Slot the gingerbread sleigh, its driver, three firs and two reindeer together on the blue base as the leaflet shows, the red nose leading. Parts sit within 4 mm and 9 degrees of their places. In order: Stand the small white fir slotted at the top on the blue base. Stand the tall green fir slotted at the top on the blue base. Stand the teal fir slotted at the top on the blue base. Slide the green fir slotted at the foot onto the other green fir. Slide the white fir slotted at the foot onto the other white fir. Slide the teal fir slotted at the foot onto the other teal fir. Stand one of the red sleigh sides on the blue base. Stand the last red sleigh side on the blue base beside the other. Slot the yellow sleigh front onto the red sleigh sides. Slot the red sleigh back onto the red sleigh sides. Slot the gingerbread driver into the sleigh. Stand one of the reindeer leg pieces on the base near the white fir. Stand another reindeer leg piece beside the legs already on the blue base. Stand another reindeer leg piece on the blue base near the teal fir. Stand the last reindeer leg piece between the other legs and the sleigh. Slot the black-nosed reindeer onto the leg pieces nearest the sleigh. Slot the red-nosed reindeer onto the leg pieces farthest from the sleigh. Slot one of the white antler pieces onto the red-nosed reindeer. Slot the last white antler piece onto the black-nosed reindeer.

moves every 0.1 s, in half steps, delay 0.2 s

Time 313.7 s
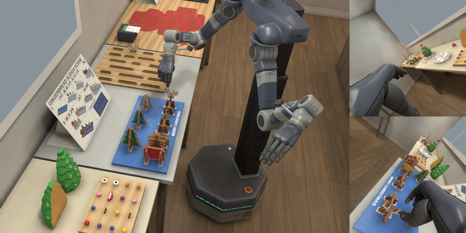C542 R509790640502600495479495402011t515528625i515565625m506543574r490540566l479539559e548774727 L597743474467588465560548564096t515512623i521394624m504394625r487393622l472396602e618769554

B539465499
B543461499
B543460499
B540463500
B535469500
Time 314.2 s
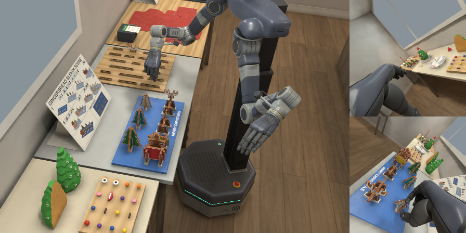C542 R485790654503600494479495402011t515528625i515565625m506543574r490540566l479539559e524774741 L573742487468588465561548564096t515512623i521394624m504394625r487393622l472396602e593769568

R510496497500500500500 B527476500
B517484500
hold
hold
hold
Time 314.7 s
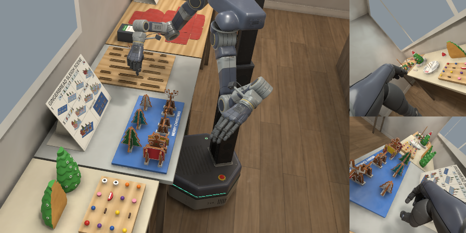C542 R467790664504600494479495402011t515528625i515565625m506543574r490540566l479539559e509774749 L555742498468588465561548564096t515512623i521394624m504394625r487393622l472396602e579769577

hold
hold
hold
hold
hold
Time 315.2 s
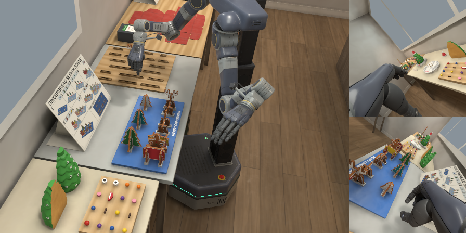C542 R469790663503600495479496402011t515528625i515565625m506543574r490540566l479539559e509774749 L557743496467588465560548564096t515512623i521394624m504394625r487393622l472396602e579769576

hold
hold
R500486511 L501498503
R496474526
R490472552
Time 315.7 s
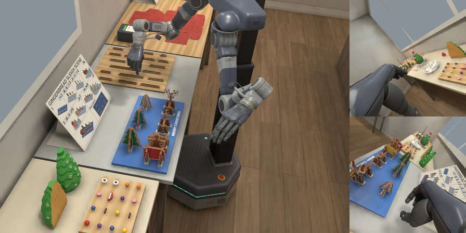C542 R469790663503600495479496402011t515528625i515565625m506543574r490540566l479539559e509773749 L557743497467588465560548564096t515512623i521394624m504394625r487393622l472396602e579769577

R488478577
R485484595502498501500
R484490604
R482496607502498501500e530496538
R482500609e528494537
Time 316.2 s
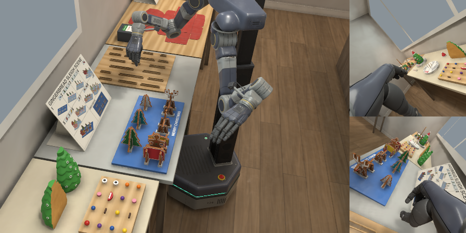C542 R465784681503600495479496402011t515528625i515565625m506543574r490540566l479539559e515773757 L557743497467588465560548564096t515512623i521394624m504394625r487393622l472396602e579769577

R480500608e523492533
R481500606502498501500e520488532
R482500607
R482500607
R482500607504500502500
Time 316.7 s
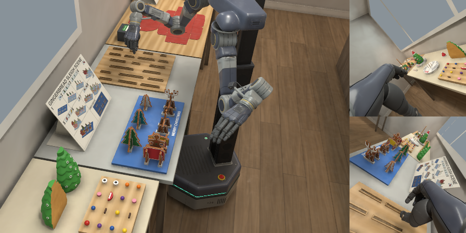C542 R460784710502600496481496402011t515528625i515565625m506543574r490540566l479539559e522771766 L557743497467588465560548564096t515512623i521394624m504394625r487393622l472396602e579769577

R482502607
R481504605502498501500e501474535
R481508605e498472536
R483514605e499472530
R483520605502500501500e496472526
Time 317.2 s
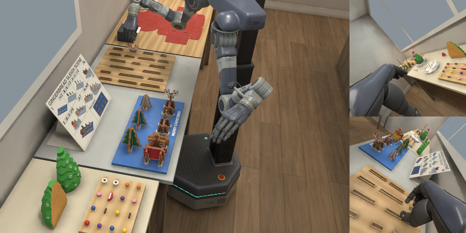C542 R454785742501600497482497402011t515528625i515565625m506543574r490540566l479539559e523766774 L557743497467588465560548564096t515512623i521394624m504394625r487393622l472396602e579769576

R482528603504498502500
R484536597
R485550589
R487562581504500502500
R490572563
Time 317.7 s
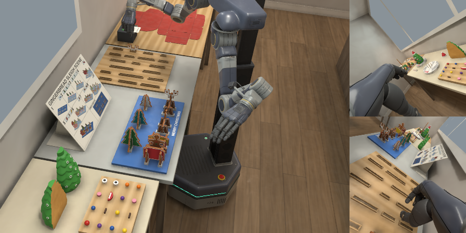C542 R450792767501600498482498402011t515528625i515565625m506543574r490540566l479539559e521759780 L557743497467588465560548564096t515512623i521394624m504394625r487393622l472396602e579769577

R494576541502498501500
R498564521502498501500
R501542507
R502520501
R502506501
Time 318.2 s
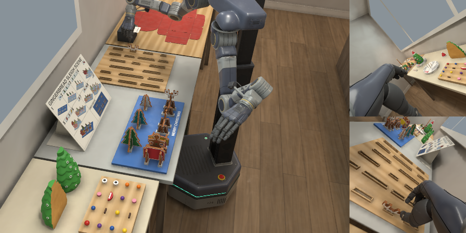C542 R447811780500600499483499401011t515528625i515565625m506543574r490540566l479539559e518758779 L556742497468588465560548564096t515512623i521394624m504394625r487393622l472396602e579769577

R502500501
hold
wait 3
R501498498
hold
hold
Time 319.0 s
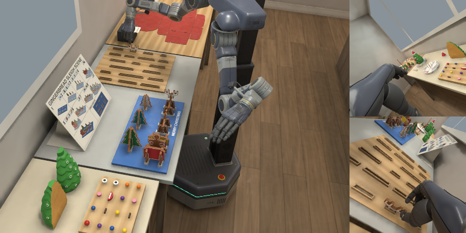C542 R447812780500600500483500401011t515528625i515565625m506543574r490540566l479539559e517758778 L556743497468588465560548564096t515512623i521394624m504394625r487393622l472396602e579769577

R502500501
hold
R502506501
R504516502
R504528502e500500500
R502540501
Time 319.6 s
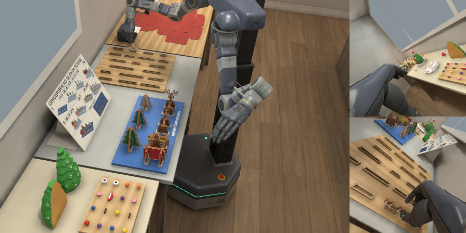C542 R447814779500600500483500401011t515528625i515565625m506543574r490540566l479539559e517759778 L557743497468588465560548564096t515512623i521394624m504394625r487393622l472396602e579769577

R502542501
R503536499
R502522501
hold
hold
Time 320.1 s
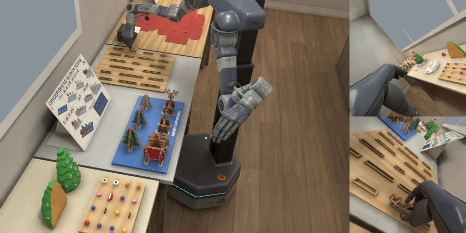C542 R447824779500600500483500401011t515528625i515565625m506543574r490540566l479539559e516759777 L556743497468588465560548564096t515512623i521394624m504394625r487393622l472396602e579769576

Rt500506500i500496500
Ri500495500
Rt500506500i500495500
Rt500506500i501494500
Rt500506500i501495500
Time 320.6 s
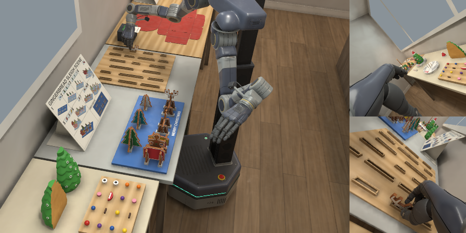C542 R447824779500600500483500401003t515534625i515560626m506543574r490540566l479539559e516759777 L557743497468588465560548564096t515512623i521394624m504394625r487393622l472396602e579769576

Rt500506500i501494500
hold
Rt501505498i501495498m500500499r500500499
R502498501m500500497r500500498l500500498
R500490500r500500497
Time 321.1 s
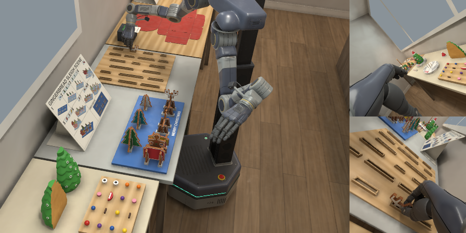C542 R447824779500600500483500401000t515538625i516556626m506544574r490540565l479539559e516759777 L557743497468588465560548564096t515512623i521394624m504394625r487393622l472396602e579769576

R500478500t500505498m500500497r500500497l500500497
R502462501m500500497
R502452501
R502452501m500500498r499501498l500501499
R502462501
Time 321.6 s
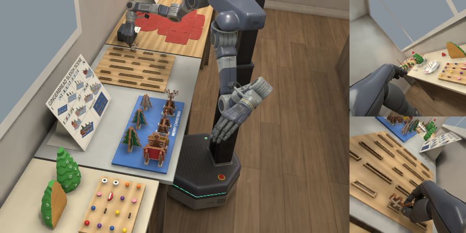C542 R447815779500600500483500401000t515538624i517556625m506544569r491540562l479540556e517759778 L557743497468588465560548564096t515512623i521394624m504394625r487393622l472396602e579769576

R502478501
hold
hold
hold
R503482499
R505464493
